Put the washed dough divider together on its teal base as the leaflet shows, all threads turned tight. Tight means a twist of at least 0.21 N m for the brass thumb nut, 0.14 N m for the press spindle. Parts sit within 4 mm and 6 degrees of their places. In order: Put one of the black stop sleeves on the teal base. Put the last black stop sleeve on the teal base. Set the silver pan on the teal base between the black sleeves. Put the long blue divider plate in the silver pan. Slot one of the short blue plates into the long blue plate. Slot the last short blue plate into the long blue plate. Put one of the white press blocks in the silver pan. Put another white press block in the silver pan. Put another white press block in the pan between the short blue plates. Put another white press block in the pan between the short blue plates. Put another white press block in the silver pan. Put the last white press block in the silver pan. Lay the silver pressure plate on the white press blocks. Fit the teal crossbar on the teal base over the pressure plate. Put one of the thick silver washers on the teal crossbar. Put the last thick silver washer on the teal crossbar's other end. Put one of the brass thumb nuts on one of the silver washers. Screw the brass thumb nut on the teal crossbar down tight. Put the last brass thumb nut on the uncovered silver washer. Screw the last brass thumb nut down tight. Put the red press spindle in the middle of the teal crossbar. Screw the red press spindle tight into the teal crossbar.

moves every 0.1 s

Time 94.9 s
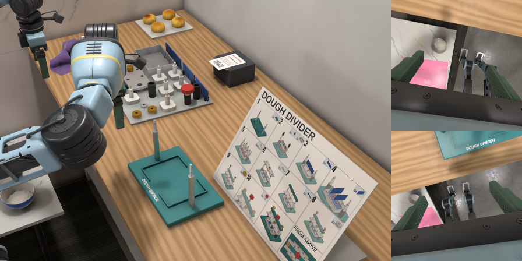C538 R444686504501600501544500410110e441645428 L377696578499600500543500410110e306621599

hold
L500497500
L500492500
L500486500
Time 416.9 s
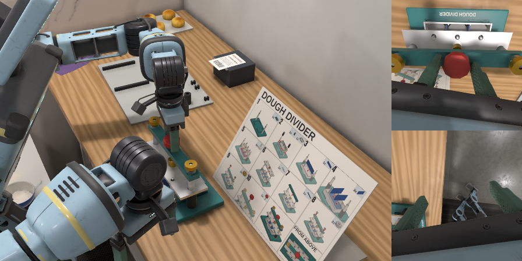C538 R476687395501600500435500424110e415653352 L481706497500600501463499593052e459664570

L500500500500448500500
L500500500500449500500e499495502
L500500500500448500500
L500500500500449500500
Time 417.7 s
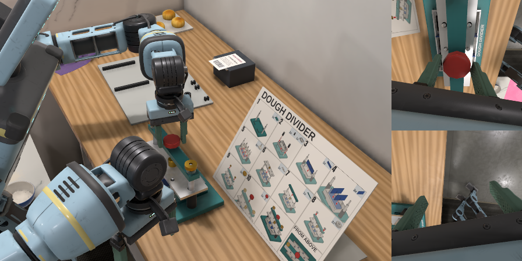C538 R476687395501600500435500424110e415654352 L481706497500600501406500465052e459662570

L500500500500449500500e500496499
L500500500500449500500
L500499500500449500500
L500500500500448500500e499495501
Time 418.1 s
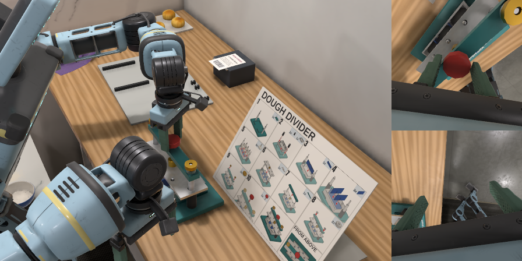C538 R476687395501600500435500424110e415654352 L481706497500600501456501410052e459661570

L500500500500448500500
L500500500500449500500
L500500500500449500500e499495501
L500500500500448500500
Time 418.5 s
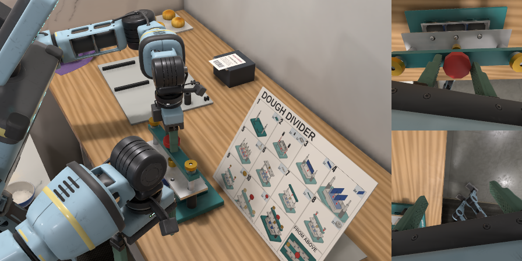C538 R476687395501600500435500424110e415653352 L481706497500600501532501405052e458659570

L500500500499448500500
L500501500499448500500e499496502
L500500500500452500500
L500499500500470500500
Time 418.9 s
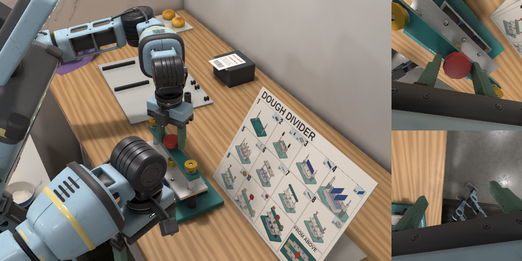C538 R476687395501600500435500424110e415654352 L481706497500600501588500453052e458657570

L500499499500489500500
L500500500
hold
hold
hold
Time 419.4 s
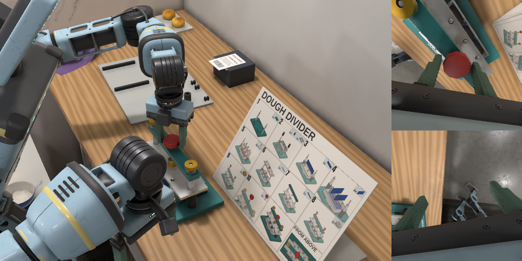C538 R476687395501600500435500424110e415654352 L481706497500600501592500461052e458657570

L500500500500500501492
hold
L500500500500500500492
hold
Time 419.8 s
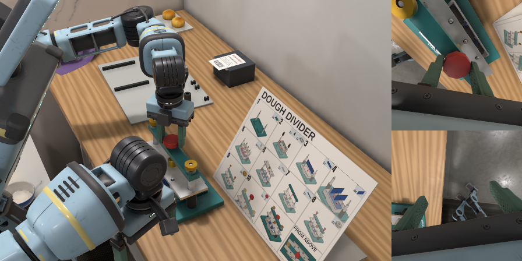C538 R476687395501600500435500424110e415654352 L481706497500600501592501461045e458657570

L500500500500500500492
hold
L500500500500512500500
L500500500500533499500
L500500500500548499500e500504502
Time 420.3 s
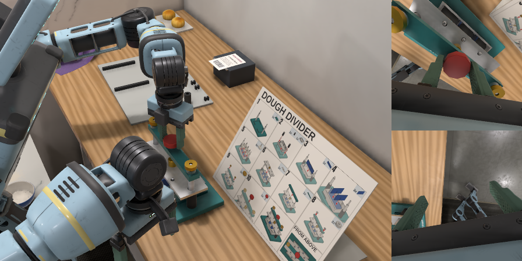C538 R476687395501600500435500424110e415654352 L481706497500600501581501442045e458658570

L500500500499551499500
L500500500499552500500e500504502
L500500500499553500500
L499500500499553500500
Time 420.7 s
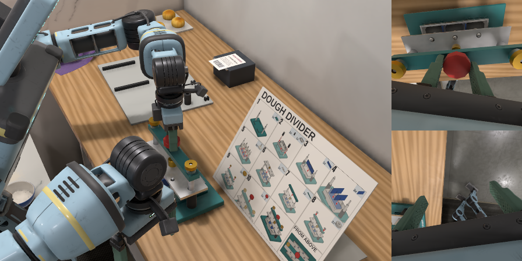C538 R476687395501600500435500424110e415653352 L481706497500600500507500400044e458659570

L499500500499553500500e500504502
L499500500499553500500
L499500500499553500500
L499500500500552500500e500503501
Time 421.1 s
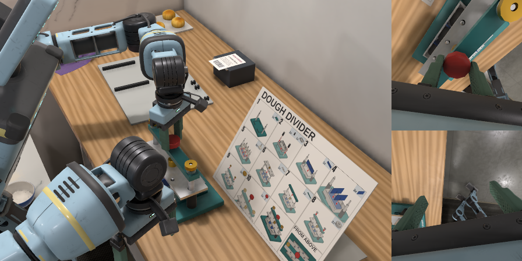C538 R476687395501600500435500424110e415654352 L481706497500600500435500424044e459661570

L499500500500553501500
L499500500500553501500
L499500500500553501500e500502500
L499500501500553501500
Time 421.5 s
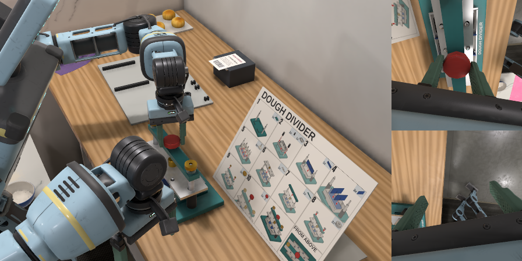C538 R476687395501600500435500424110e415653352 L481706497499600501400500493044e459663570

L499500501500553501500
L499500501500553501500
L499500501500552500500e500500500
L500500501500552500500
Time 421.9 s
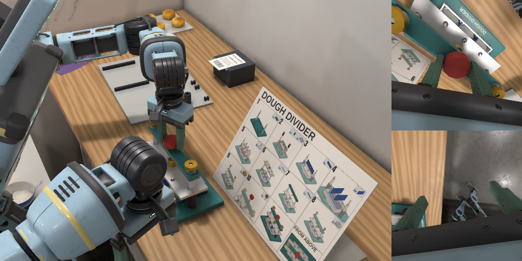C538 R476687395501600500435500424110e415653352 L481706497500600501424499565044e459664569

L500500501500553500500
L500500501500553500500
L500500501500553500500e500500500
L500500501500553500500
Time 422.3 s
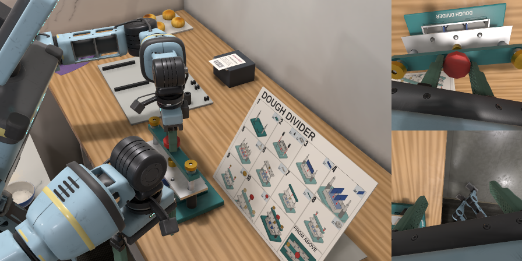C538 R476687395501600500435500424110e415653352 L481706497500600501493499600044e459665569

L500500501500553500500
L500500500500546500500
L500500500500534500500
L500500500500527500500
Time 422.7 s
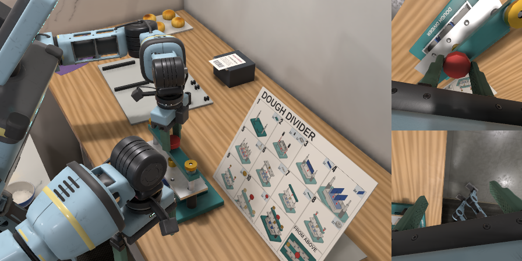C538 R476687395501600500435500424110e415653352 L481706497500600501551499586044e459666569

L500500500500524500500e500498500
L500500500500519500500
hold
L500500500500503500500
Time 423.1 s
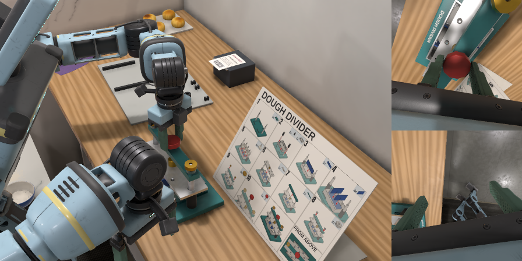C538 R476687395501600500435500424110e415653352 L481706497500600501568499574045e459666569

hold
hold
L500500500500501500515
hold
hold
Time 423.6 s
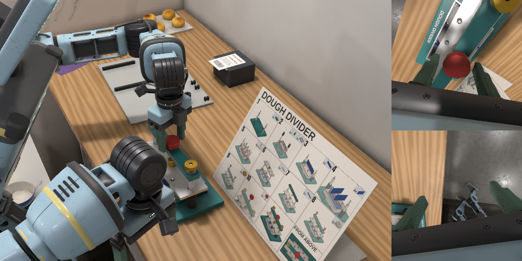C538 R476687395501600500435500424110e415653352 L481706497500600501568499573060e459666569

hold
L500497500
L500491500
L500482501e499485500
L501472502500499500500e497473501
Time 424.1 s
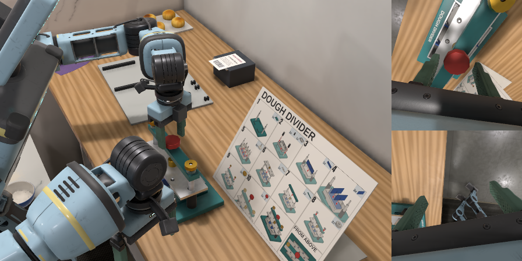C538 R476687395501600500435500424110e415654352 L481702497500600501568499573060e459663569

L504468508e496473503
L509469516e495480509
L514476526e491480517
L518482534e490484522
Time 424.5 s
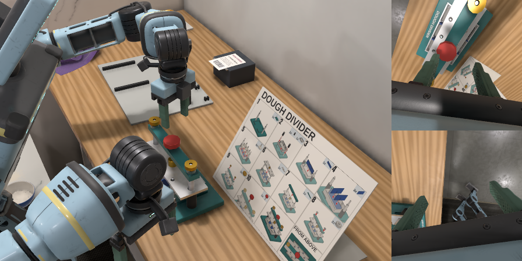C538 R476687395501600500435500424110e415653352 L485690503500600501568499574060e456652573

L519487538e491491522
L519488536
L515492529
L510494520
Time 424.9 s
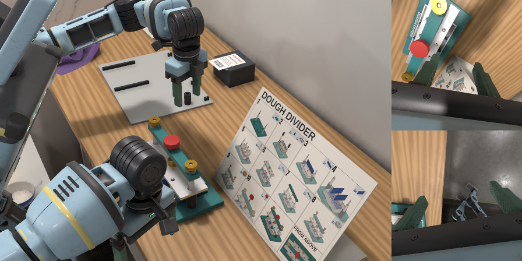C538 R476687395501600500435500424110e415653352 L492685518500600501568499574060e453650581

L506496511
hold
hold
hold
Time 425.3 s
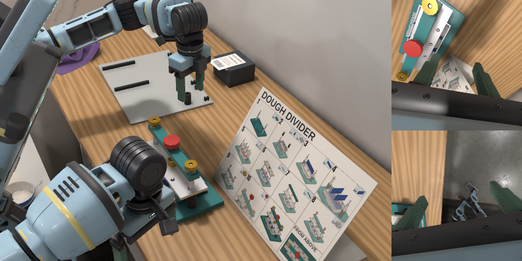C538 R476687395501600500435500424110e415653352 L494684521500600501568499574060e452650582

hold
hold
hold
hold
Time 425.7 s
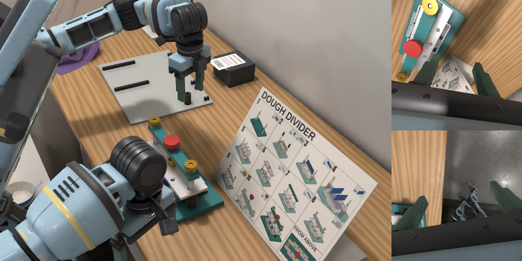C538 R476687395501600500435500424110e415653352 L494684521500600501568499574060e452650582

hold
hold
hold
hold
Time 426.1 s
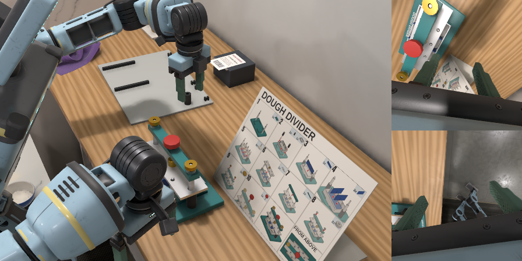C538 R476687395501600500435500424110e415653352 L494684521500600501568499574060e452650582

done
